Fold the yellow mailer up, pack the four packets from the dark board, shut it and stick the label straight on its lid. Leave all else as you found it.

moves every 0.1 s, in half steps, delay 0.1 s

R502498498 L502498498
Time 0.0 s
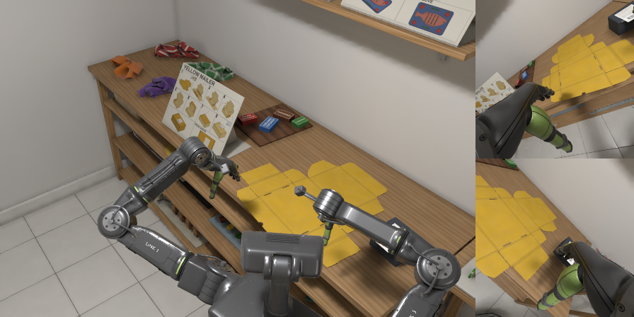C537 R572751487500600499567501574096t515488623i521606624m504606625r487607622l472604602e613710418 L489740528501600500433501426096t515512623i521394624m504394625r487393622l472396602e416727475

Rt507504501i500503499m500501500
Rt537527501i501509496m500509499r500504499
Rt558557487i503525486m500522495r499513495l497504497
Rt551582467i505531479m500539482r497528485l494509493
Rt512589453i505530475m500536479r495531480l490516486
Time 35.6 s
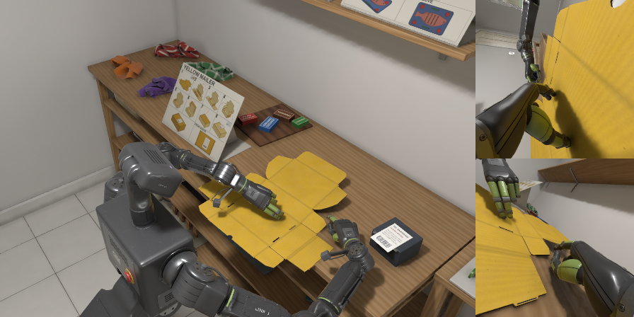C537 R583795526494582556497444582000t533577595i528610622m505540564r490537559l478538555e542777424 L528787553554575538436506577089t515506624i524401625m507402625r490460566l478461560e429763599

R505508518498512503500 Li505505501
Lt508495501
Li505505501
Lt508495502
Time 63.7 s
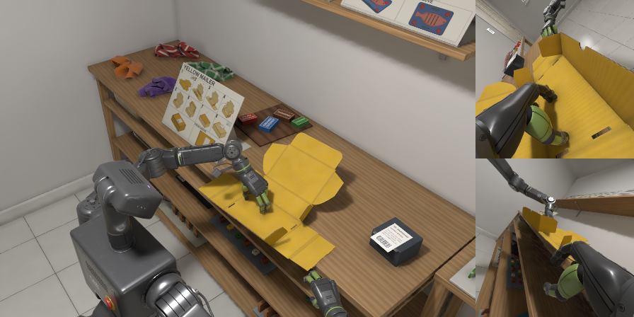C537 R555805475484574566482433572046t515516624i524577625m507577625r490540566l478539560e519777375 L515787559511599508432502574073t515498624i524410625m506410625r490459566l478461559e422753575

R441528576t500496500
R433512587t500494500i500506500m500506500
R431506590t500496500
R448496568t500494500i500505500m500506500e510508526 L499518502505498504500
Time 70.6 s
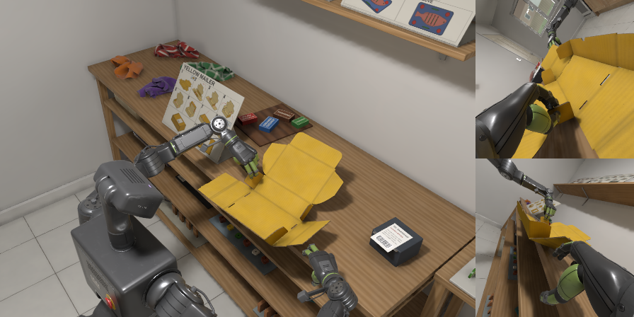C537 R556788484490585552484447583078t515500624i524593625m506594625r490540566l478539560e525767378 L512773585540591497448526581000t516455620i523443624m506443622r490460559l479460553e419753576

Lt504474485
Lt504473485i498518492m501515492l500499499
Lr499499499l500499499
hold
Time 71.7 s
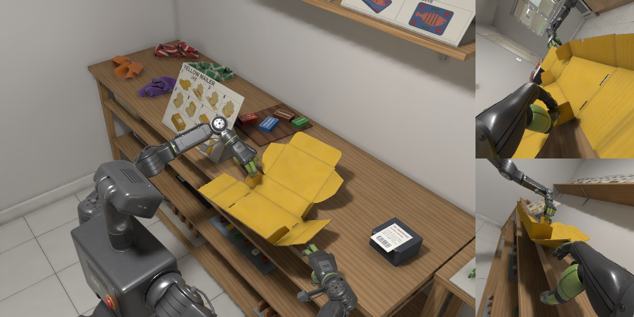C537 R556788483490585552484447583078t515500624i524593625m506594625r490540566l478539560e525767378 L512773585540591497448526581000t516455621i519444624m508444623r490457556l478458551e419753576

Rt500505500i500495500m500495500 L497504500500498500500
R496494502 L496506495503496500500
R491474511498498499500t500505500i500495500m500495500 L490506480519490502500
R486452522t500504500 L484508465533486503500e443490522
R479442527498500499500t500501500 L481512455540480503500e437484520
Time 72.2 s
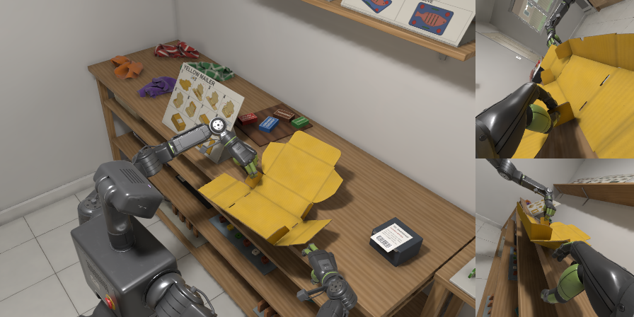C537 R555786484490585552484447583069t515505624i524589625m506589625r490540566l478539560e526767379 L511773583540592503445521580000t516455621i519444624m508444623r490457556l478458551e415754578

R468440531498504499500t500507500i499497500m500497500r500500499 L481520450540470500500
R455442536498508499500t500501500i500499500m500499500r499500500 L481524450535468494500
R443450542500518500500 L484518468519480495500
R435466546500526500500t500497500
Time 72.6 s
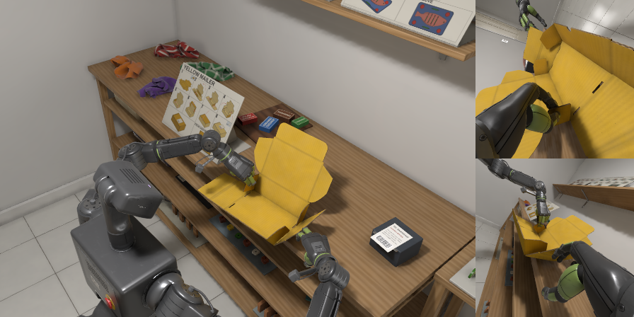C537 R549773491491586551485449585062t515509624i523586625m506586625r490540566l478539560e528764382 L508776575537585537429500571000t515456621i519444624m508445622r490457556l478458551e403751581

R433482542500530500500t500498500 L497502498
R436496537502534501500i500501500 L495504496500498500500
R455506526509538517500 L492524484508482493500
R471514515520540536500 L490546470512464484500
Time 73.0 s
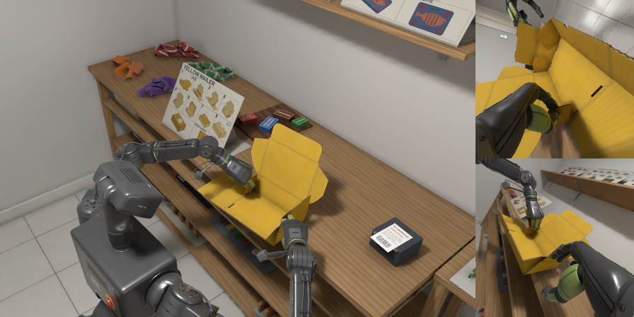C537 R536770500502586551504449586064t515507624i524586625m506587625r490540566l478539560e530761382 L507777573537584541427499568000t515456621i519444624m508445622r490457556l478458551e401750581

R478520509526542545500r501500500 L492546471508470486500e486512502
R480522513527544546500i500502500 L497526485502486494500
R481520515526546548500 Lt505471483m497514493r500499500
R481516518527546551500
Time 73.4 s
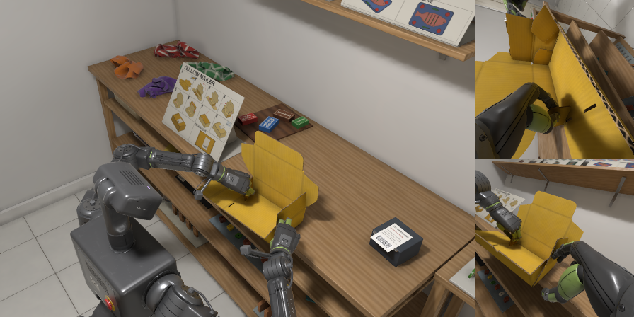C537 R530773503496576565545443569065t515507624i523586625m506587625r490540566l478539560e527768381 L507782569536576553416503554000t515456621i519444624m508445622r490457556l478458551e399752582

R485514516527540551500i501501500e469608544
R489514514525532552500e461596541
R499506522518530539500e473578558
R513492533507532518500i501499500
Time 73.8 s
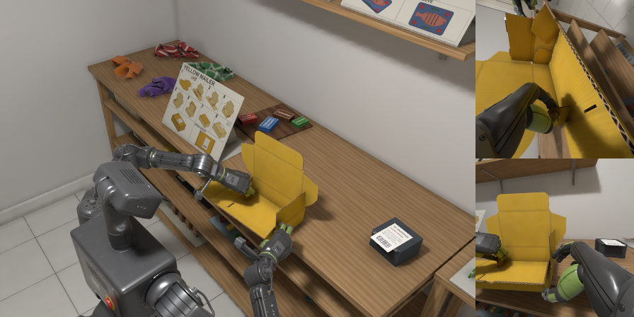C537 R526775507491559581580457541066t515507624i523588625m506587625r490540566l478539560e521788388 L507782569536577553415503553000t515456621i519444624m508445622r490457556l478458551e399751582

R517486533500526503500
R518488526501512498500i501499500
R518492519504504495500t501501500
R518494516506500492500i501499500
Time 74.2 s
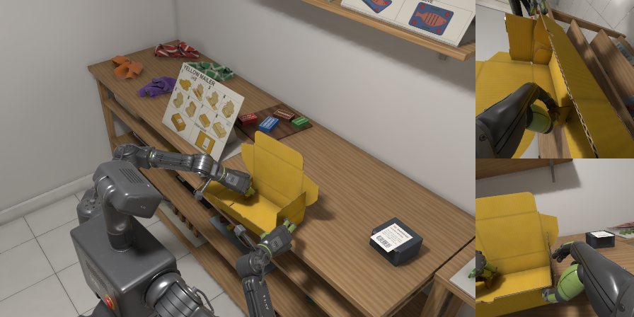C537 R529773513501554584589461524066t514506624i524587625m506587625r491540566l478539560e520798403 L507782569536577553416503553000t515456621i519444624m508445622r490457556l478458551e399751582

R512494517499496492500t502502500
R505496516484490495500
R502496517474484495500
R499494517472476491500t502502500
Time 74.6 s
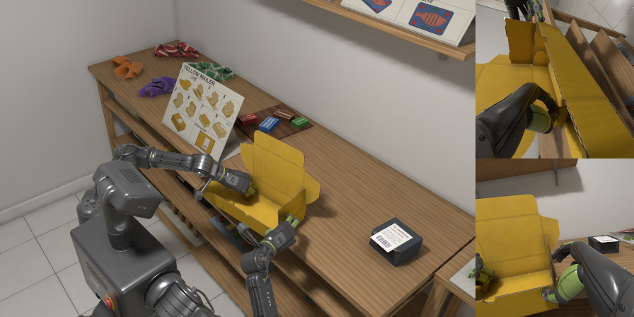C537 R532772516501556583586458528066t515506624i524587625m506587625r490540566l478539560e522796405 L507782569536577553415503553000t515456621i519445624m508445622r490457556l478458551e399751582

R495496519471464485500
R487496523470454477500
R485496523464454475500
R486498522456464479500t500502501i501496501 L495512496
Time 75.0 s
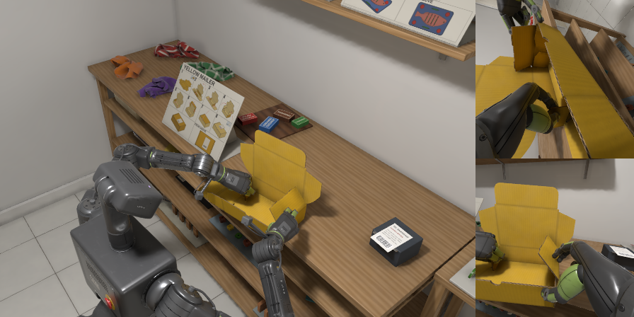C537 R531772519491573568571457556066t516507624i523589625m506587625r490540566l478539560e531783406 L507782569536577553415503553000t515456621i519445624m508445622r490457556l478458551e399751582

R489502521451476482500
R489506521449484484500
R489510517447488487500i500498500m501500501
R491516515446488489500t500503500m501499501
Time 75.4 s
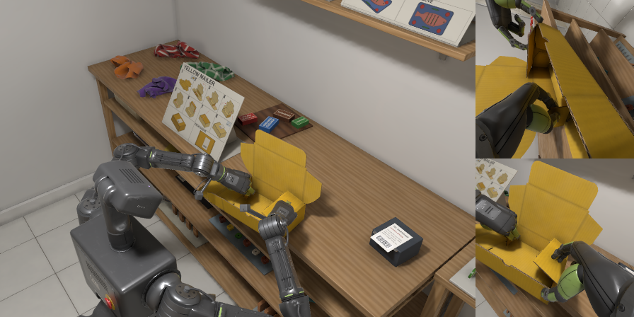C537 R529772522492592538552471580065t515507625i524586626m505587624r490540566l478539560e537771418 L507782569536577553415503553000t515456621i519445624m508445622r490457556l478458551e399751582

R492518514446490494500t500508500i499498500m501496501r500500498l501500498
R493522512448492498500t500513499i499496499m500493500r500500497 Lt506470482i501518491
R497518508462496501500t500509499m500495500l501500497
R500510500482498501500t500507499i500496499m500494500r500500497
